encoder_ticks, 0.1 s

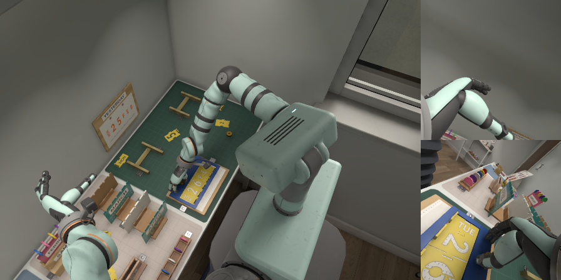R joints 86 44 -124 100 17 -3 67, 404 -94 35, 0 0 -100, 27 96 0, 33, tips 13 14 105, 20 59 106, 6 59 106. L joints 60 97 -21 128 -120 51 -67, 452 202 587, 44 -85 -28, -89 -45 -1, 81, tips 13 10 103, 18 -89 104, 3 -89 105. Torso joints 320. Base. Camera 38 335 1196, 26 -49 -83, -88 -47 0
3029,2546,635,3190,2243,2010,2807,33,13,14,105,20,59,106,6,59,106,2735,3151,1809,3509,679,2627,1283,81,13,10,103,18,-89,104,3,-89,105,320,0,0,2048

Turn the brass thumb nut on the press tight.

3039,2519,632,3162,2253,2023,2813,28,14,19,105,20,60,106,6,59,105,2736,3149,1807,3508,679,2628,1282,81,13,10,103,18,-89,104,3,-89,105,320,0,0,2048
